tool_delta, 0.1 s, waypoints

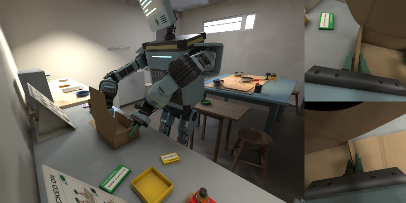R -315 438 745, -22 96 -19, -66 0 75, 3. L -133 409 607, -58 63 -52, -67 0 74, 18. Base. Camera 455, -1 36 93, 100 4 0

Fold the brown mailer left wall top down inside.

R495501515500499499502 L500500509500507500497 B500500500
